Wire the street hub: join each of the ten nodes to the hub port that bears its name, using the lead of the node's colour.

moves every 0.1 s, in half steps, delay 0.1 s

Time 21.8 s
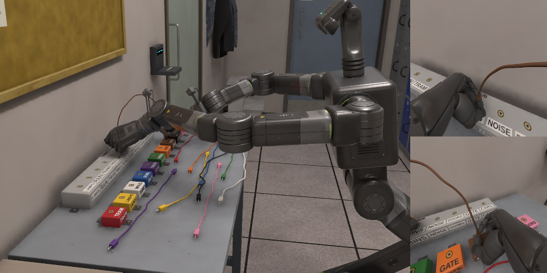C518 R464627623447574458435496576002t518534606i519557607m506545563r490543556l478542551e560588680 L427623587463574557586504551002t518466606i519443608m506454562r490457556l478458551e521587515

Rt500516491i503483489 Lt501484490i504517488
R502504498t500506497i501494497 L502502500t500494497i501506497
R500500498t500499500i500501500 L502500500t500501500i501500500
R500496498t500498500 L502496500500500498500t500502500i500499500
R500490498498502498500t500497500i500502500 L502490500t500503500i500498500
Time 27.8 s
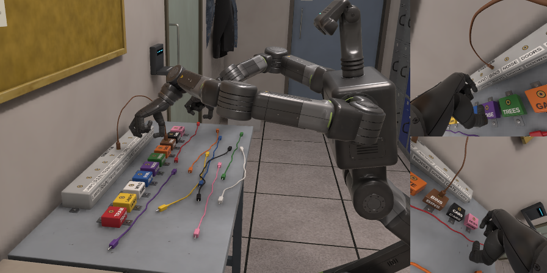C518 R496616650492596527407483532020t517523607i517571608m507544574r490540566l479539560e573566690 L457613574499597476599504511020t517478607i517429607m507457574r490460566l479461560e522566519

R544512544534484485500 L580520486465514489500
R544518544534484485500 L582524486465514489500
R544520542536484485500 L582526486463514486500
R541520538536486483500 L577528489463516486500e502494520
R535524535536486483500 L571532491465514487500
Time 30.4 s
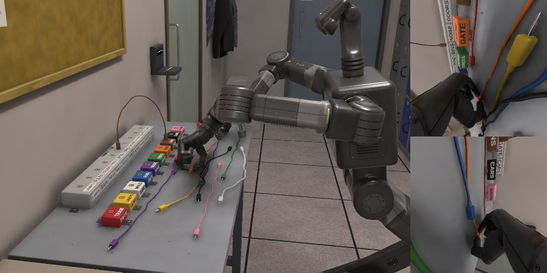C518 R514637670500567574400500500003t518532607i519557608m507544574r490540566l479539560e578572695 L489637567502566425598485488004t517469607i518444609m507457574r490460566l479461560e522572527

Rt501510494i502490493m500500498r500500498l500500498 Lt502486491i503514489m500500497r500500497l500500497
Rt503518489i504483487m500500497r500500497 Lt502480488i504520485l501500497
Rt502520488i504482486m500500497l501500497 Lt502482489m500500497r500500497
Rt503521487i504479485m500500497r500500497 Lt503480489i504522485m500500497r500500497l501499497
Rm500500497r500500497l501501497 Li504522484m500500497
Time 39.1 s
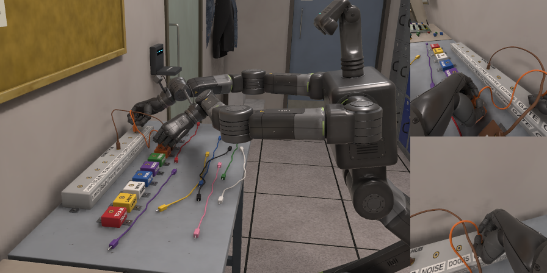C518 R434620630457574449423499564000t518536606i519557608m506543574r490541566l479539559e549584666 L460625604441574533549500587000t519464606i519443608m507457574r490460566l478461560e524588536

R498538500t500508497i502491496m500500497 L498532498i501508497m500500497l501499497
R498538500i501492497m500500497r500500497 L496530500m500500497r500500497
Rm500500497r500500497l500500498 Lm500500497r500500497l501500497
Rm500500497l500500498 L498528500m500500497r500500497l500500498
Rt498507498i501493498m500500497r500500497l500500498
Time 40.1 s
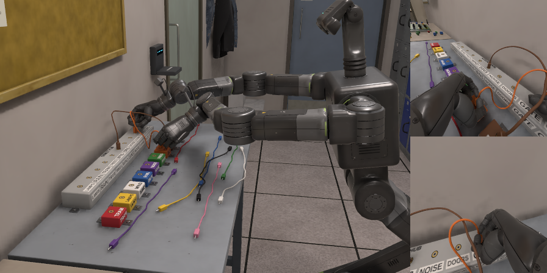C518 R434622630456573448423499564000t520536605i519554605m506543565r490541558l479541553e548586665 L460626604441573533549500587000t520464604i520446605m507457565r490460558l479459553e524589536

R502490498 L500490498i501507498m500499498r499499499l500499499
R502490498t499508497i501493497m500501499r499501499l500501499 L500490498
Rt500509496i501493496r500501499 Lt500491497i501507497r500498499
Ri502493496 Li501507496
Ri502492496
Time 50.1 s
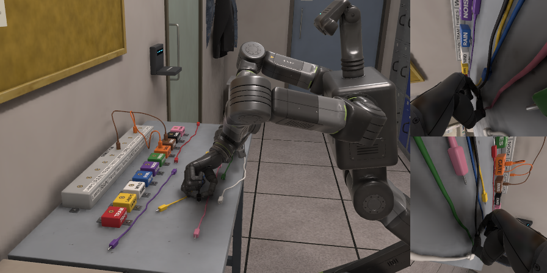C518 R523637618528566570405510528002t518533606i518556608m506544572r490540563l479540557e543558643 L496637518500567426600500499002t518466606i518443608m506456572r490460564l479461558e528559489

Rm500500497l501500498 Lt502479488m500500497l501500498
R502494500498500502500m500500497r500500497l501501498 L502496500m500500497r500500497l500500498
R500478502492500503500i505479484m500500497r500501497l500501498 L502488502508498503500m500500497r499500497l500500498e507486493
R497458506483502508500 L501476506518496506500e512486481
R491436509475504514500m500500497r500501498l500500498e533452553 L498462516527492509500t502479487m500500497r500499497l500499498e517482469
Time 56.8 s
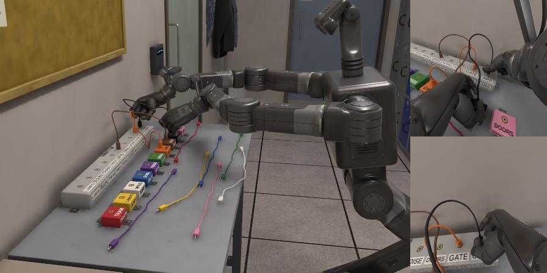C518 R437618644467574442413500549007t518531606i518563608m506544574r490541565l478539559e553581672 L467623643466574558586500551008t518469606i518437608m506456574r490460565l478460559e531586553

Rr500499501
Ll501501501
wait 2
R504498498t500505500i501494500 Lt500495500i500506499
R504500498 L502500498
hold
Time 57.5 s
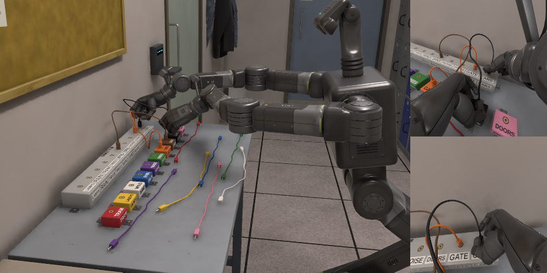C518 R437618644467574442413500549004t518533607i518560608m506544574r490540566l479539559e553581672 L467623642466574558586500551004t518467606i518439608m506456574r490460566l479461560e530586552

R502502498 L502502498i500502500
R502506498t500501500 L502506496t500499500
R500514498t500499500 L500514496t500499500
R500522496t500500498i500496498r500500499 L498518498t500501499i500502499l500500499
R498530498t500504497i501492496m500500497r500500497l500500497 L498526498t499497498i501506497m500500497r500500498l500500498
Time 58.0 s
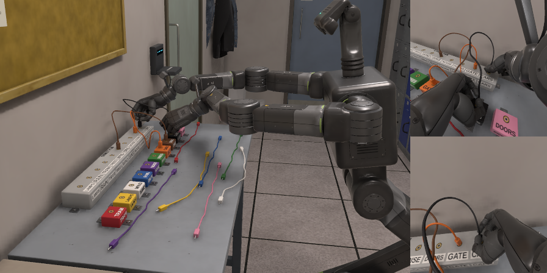C518 R437620644467574442413500549000t518536606i519557608m506544574r490540566l479539559e553582672 L467625642466574558586500551000t519463605i518443607m506456574r490460566l479461560e530587552

R498534500t500504498 L498532498t500493497i502509496r500500497l501500497
R498536500m500500497r500500497 L496534500t499491497i502509496m500500497r500500497
R498532500m500500497r500500497l501501498 L494528499m500500497r500500497l501499497
Rm500500497l501501498 Lm500500497r500500497
Ri500496499m500500497r500500497l501501498 Lt498491497i500508497m500500497r500500497l500500498
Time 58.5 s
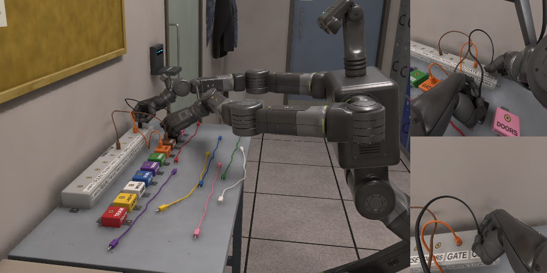C518 R436622644465573441413498549000t519537604i519554606m506544569r490540562l479540556e552585670 L467626642465574558586501551000t521464604i521445605m506456570r490460562l479461556e531589553

Rm500500497r500500497l500500498 Lm500500497r500500497l500500498
hold
R500524498t499506498i501494498m500500497r500501498l500500498 L496520498t498492497i500507498m500500497r500499497l500499498
R502512496500500496500t499507498i501493498m500500497r500501498l500501498 L501512494m500500497l500499498
R502500496 L501502492m500500497r500499498
R502492496m500501498r500501499 L503494494m500499498r500499498l500499499
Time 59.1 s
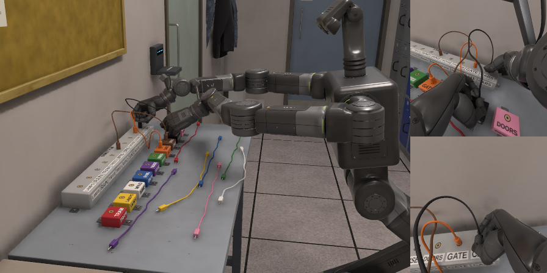C518 R436622644466573441413499550000t519537604i519553606m507544564r490541557l479541552e552584671 L467626642466574558586500551000t521464605i520446606m507456564r490459558l479460552e530589552

R504488496 L503490494500500500500i501507497l500499499e496488498
R504488496t500508498i501493497r499501499l500501499
Rt501508497r499501499 Lt499492497i501506497r499498499
Rr499501499 Lt499491496i501507497
Rt502509496i502492495r500502499 Lt500490496i501508496
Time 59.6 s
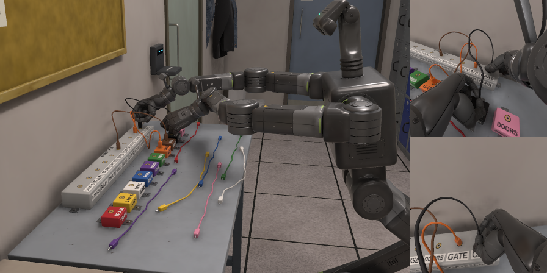C518 R436621644467574441413500550000t517537605i519552607m507545562r490542556l478542551e552583672 L467626642466574558586500551000t519464606i520446607m507455563r490458556l478459551e530587552

hold
Ri502491495r500501500 Li501508495
Lt501490495i501509495
R502496496t501506497i501494496m500500501r500499501l501499501 L500500498t501493496i500506496m500500501r500500501l500500501
R502500496t501498500i500505499m500498504r500500503l501498503 L500504498t500501499i498496499m500501505r501502503l500500503
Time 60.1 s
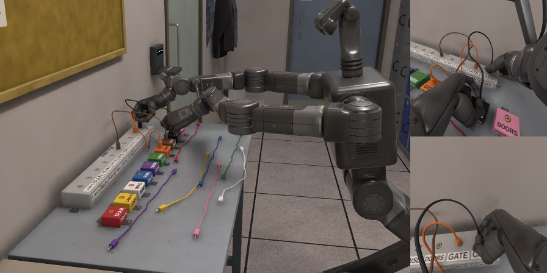C518 R436621644467574441413500549000t517537606i519552608m507545562r490543556l478542551e553583672 L467625642466574558586500551000t517463606i521447608m507455563r490457556l478459551e530587551

Rt500491499i498515500m500499509r500498505l500499505 L502504496t500508499i499485500m500499507r501503505l501502507
R504498500t500487502i498518500m500499510r500498508l500498505 L503502494t500513501i498482501m500501509r500502509l501502504
R513492513t499488501m500500506l500499503 L507490487t499513501
R523478528m500500504r500499505l500500502 L516476477m500501504l500500502
R542468548r500500502l500500502 L528464458
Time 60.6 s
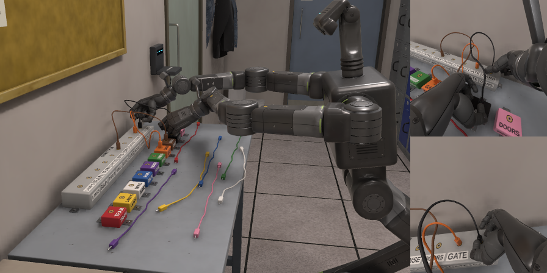C518 R437619645466574441413500549017t517525607i517571608m507543573r490540564l478540557e553583672 L468625640466574558586500551018t517476606i517430608m507456573r490460565l479460556e529587550

R562466566 L538462437
R576470568e569482573 L540468415l500500501e470484411
R581476554l501500501 L542476400e474486397
R578484530504498498500 L536482393496502498500l501500501e480486398
R568488508513498495500 L532488399488504497500e488484410
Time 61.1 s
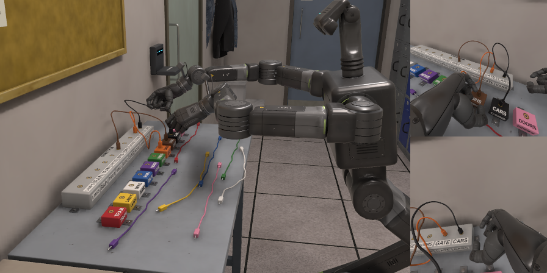C518 R454613660466574442413499550019t517523607i517572608m507543575r490540566l478540559e568578688 L477617622465574558586501551020t517478606i517429608m507456574r490459566l478460559e522583531

R557492489521496492500l500499501 L525492404476508494500e495476423
R550492479529494489500 L521492408469510493500e499468432
R549496471533492487500 L519494405463512492500e502466436
R550496463535492487500 L519496401461512492500e506468434
R551496455535494487500 L520494393463512490500e511468429
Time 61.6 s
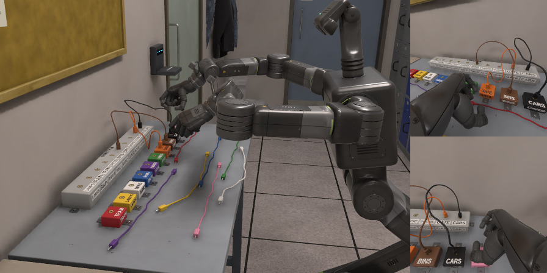C518 R468612657475587458411496545020t516523607i517572608m507543575r490540566l478539560e576573694 L483616597473587541590508543020t517478606i517429608m507456574r490459566l479460559e521577511

R551498447535494487500 L521496389463512490500e513472425
R550504440533494487500 L517500387465512493500e517476423
R546504436533494489500 L517500387467512493500e521480424
R546504434531494489500 L517500389469510493500e526482422
R545504430529494489500 L517502389471510493500e531484425
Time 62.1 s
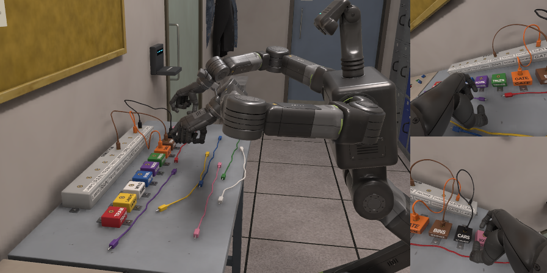C518 R480613644486598485408492539020t516523607i517572608m507543575r490540566l478539560e574566691 L487616568482597515595513530020t517478606i517429608m507456574r490459566l479460559e525570491

R545504426527494489500 L515502387471510493500l500501500e537484423
R543506424527496491500 L515504385471510493500
R544510422527496491500 L515506387471510493500
R542510422527496491500 L513506387470508495500
R542510422525494488500 L513506389472508495500
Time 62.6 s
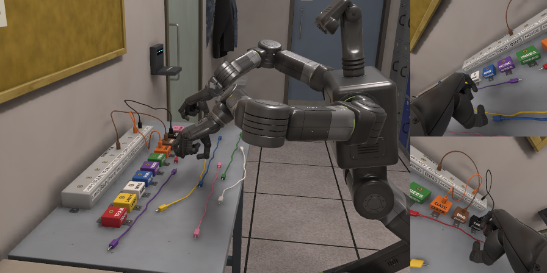C518 R491615626494599509406492534020t516523607i517572608m507543575r490540566l478539560e564559681 L490618539487599491597514518020t517478606i517429608m507456574r490460566l479461559e534567471

R542512418525494488500 L515508389473508493500e555502433
R540512417525496490500 L514508391473510493500e558502437
R540514415527496491500 L513510389470510495500e562510438
R538514415527496491500 L513510389470510495500e566516440
R538516415527494491500 L512512391470510495500e567516446
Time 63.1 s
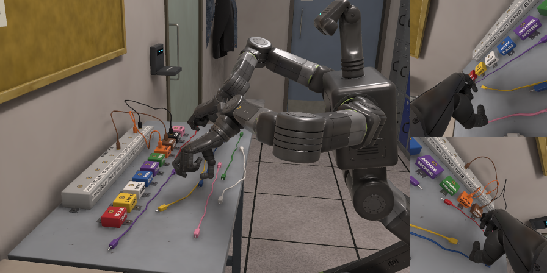C518 R502619604503594533404493528020t516523607i517572608m507543575r490540566l478539560e548554655 L493621506490593466599512505020t517478606i517429608m507456574r490460566l479461559e552569451

R538520413529494489500 L512514391469510493500
R538522413531494489500 L512516391467510493500
R536526417533494487500e474534373 L512520399465512493500
R531524425535494487500e479556385 L511522409463512492500
R524524440531494489500e485566406 L509520431464512495500
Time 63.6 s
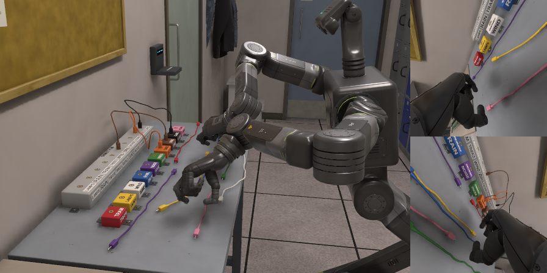C518 R510624585509582556402496522020t516523607i517572608m507543575r490540566l478539560e541556630 L496625481491582444600507494020t517478606i517429608m507456574r490460566l479461559e565574441

R518520460527494491500 L506518454468510495500
R510516477523496492500 L504514476474508496500
R507512489517498494500 L503510490482506496500
R502508496510498497500 L502504498490504499500
L502500500
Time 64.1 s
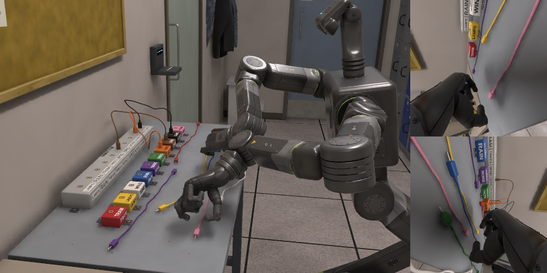C518 R513628577513568572402500518020t516523607i517572608m507543575r490540566l478539560e540566612 L496629471489568427599500486020t517478606i517429608m507456574r490460566l479461559e569577439

L502498502498500500500
hold
hold
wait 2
R502498502 L502496504
R502500504 L501496506
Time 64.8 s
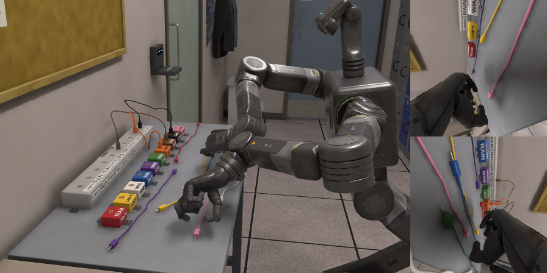C518 R513628577513567573401500517020t516523607i517572608m507543575r490540566l478539560e540566611 L496629471489567427599500485020t517478606i517429608m507456574r490460566l479461559e569577440

hold
hold
hold
R504516504t500502500i500498500 L502516502500502500500t500498500i500503500
R504532504t501505500i501495500 L502532504t501495500i501505500
R502538504500498500500e496532498 L502538504500502500500i501505500
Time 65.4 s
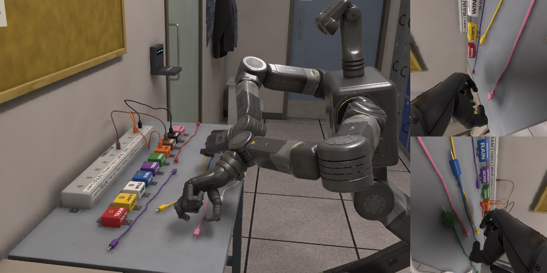C518 R513631578513567573402500517018t517524607i517570608m507543575r490540566l478539560e540568611 L496631471489567427599500485018t517477606i517430608m507456574r490460566l479461559e568577440

R502528504i501495500e496532500 L502528502500502500500i500505500
R502518504i500495500e496526500 L502518502t500498500i500505500
R504510502500500500500t500501500i500495500 L502510502t500498500i500505500e496496502
R502504500t500502500i500495500 Lt500498500i501505500e496496504
R502500500t500503500i501495500 Lt500497500i501505500
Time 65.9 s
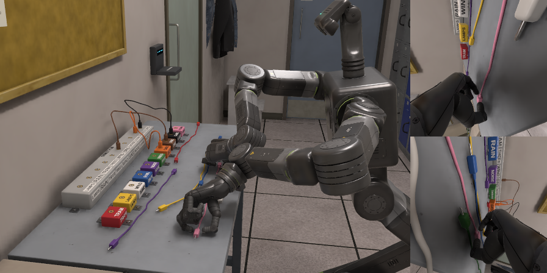C518 R513637578512567573401500517009t517528607i518562608m507543575r490540566l478539560e539573611 L496637472488567427599500484009t517471606i518438608m507456574r490460566l479461559e567578441

Rt500504500i501495500 Lt500496500i501505500
Rt500504500i501495500 Lt500496500i500505500
Rt500504500i500495500 Lt500496500i500505500
Rt500499499i500499499 Lt501497498i501504497
Rt501507496i501493495m500500498r500500499l501501498 Lt501489494i502511492m500500498r500500498l500499498
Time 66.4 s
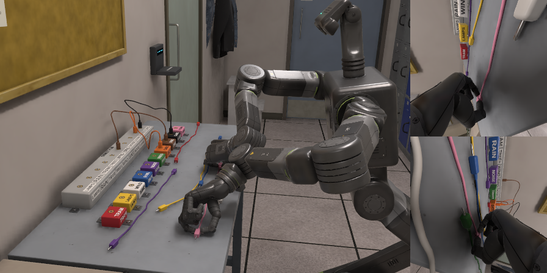C518 R513637578512567573401500517003t517533607i519557609m507543575r490540566l478539560e539573611 L496637472488567427599500484003t517468607i518444609m507456574r490460566l479461559e567578441

Rt502515491i503486490m500500497r500500497 Lt502482489i504517487m500500497r500500497l501500497
Rt503520488i504482487m500500497l501500497 Lt502481488i504519486m500500497l501499497
Rm500500497r500500497l500500497 Lt502479487i505521485m500500497r500500497l501499498
Rt502521488i504480486m500500497r500500497 Lm500500497r500500497l501499498
R502492504496502502500t502520488m500500497r500500497l501500498 L502492502504500500500m500500497l500500498
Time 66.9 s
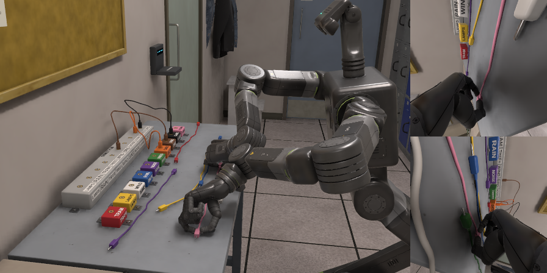C518 R513637578512567573401500517001t518534606i519557608m507543571r490540563l479539557e539573611 L496637472488567427599500484001t518466606i519443608m507456571r490460563l479460556e567578441

R501482506489504505500m500500497r500500497l501501498 L500482504512498501500m500500497r500500497l500500498
R499470512481508512500 L495468514522496502500
R494462522472510515500t502520487m500500497r500501497l500500498e496482558 L489454527530496501500m500500497r500499497l500499498
R489454533468512519500m500500497l500500498e497482574 L482446544536494501500
R484454545466512519500e502474585 L472442562538494502500m500500497r500499498l500499498
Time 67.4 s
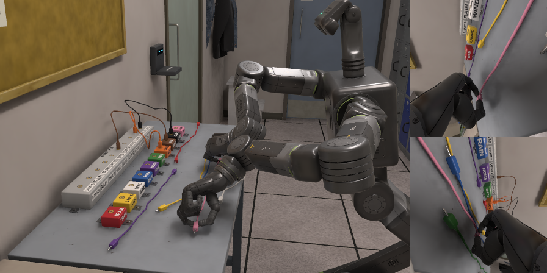C518 R513633580510576564402495521001t518534607i519557608m507544567r490541559l479540553e538570618 L495632474489576436599502486001t518466607i518443609m507456566r490460559l479460553e569577439

R479456552466512519500m500501498r499501498l500501499e510454583 L465444577538494502500
R474458558468512519500e518440580 L460444587538494502500
R474462560470512517500e525436573 L459450593536496501500m500499499r500499499
R474466562472512515500i505479485m500501499r500502499l500501499e529450579 L459452597534496501500
R474470562472512515500 L456456598530496501500
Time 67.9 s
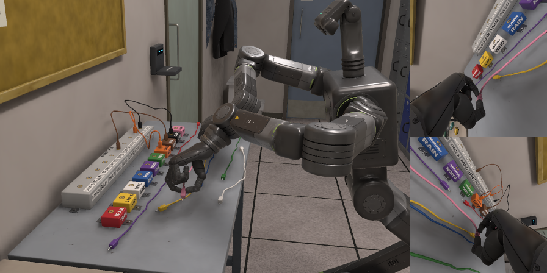C518 R506623592502592539407487534002t518534607i519557608m507545564r490542556l478541552e542558639 L486620495491593464599507493001t518466607i518443609m507456563r490458557l478459551e560571445

R474472564474510516500 L456458600528494503500
R472476564474510516500 L456464600528496503500e445476551
R472476564477508514500 L456464602528496503500e447478555
R474480564477508514500 L456466600528496503500e448482559
R474480564477508514500 L456470600526496500500e450490560
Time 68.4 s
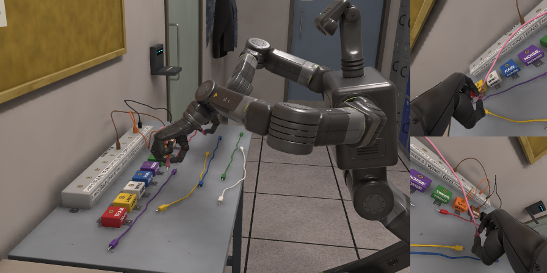C518 R499617607492598518412484545002t518534607i518556609m507545563r490543556l478542551e550555660 L474610521491599488600509498002t518466607i518443609m507455563r490458556l478459551e545564458

R472482564477510514500e537526572 L456470602526496500500e452490566
R472486566477510514500e538536568 L456474604526496502500
R474488566477508514500e540528560 L456476602528496503500
R474488566477508514500e546522561 L456478602528496503500
R474488564477508514500 L456480602528496503500
